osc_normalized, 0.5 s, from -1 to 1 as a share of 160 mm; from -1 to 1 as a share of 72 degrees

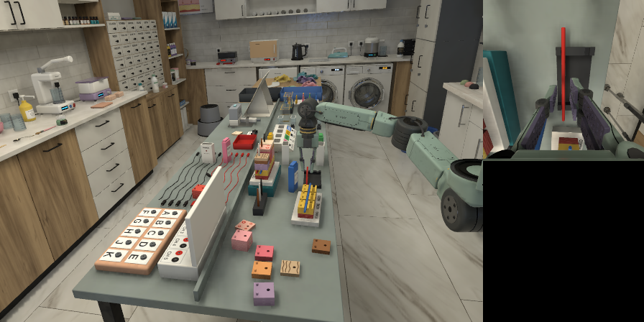R 815 -208 64, -1 1 -100, -87 -50 0, 22. Base. Camera 171 870 631, 63 -67 -39, -74 -66 -6

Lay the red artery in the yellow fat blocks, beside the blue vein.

[0.005, -0.004, -0.105, -0.008, 0.001, 0.007, 0.63, 0.000, 0.000, 0.000]
